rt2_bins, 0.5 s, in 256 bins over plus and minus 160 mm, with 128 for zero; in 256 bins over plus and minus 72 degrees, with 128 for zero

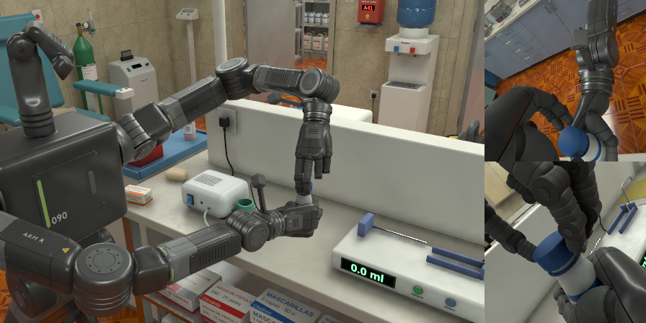R 419 396 185, -40 88 -27, 91 42 1, 0, tips 15 49 118, 21 54 124, 4 50 122, -12 49 120, -28 52 109. L 442 351 268, 0 -1 -100, -39 92 -1, 41, tips 15 -19 125, 24 -75 125, 7 -75 125, -10 -40 65, -22 -39 59. Camera 893 -465 750, -55 72 -42, 80 60 -3

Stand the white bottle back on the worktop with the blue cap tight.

0 128 128 128 128 128 128 255 128 128 128 129 128 129 128 128 128 128 128 128 128 128 128 129 128 128 129 128 217 145 128 128 128 128 128 128 128 128 128 128 128 129 128 128 128
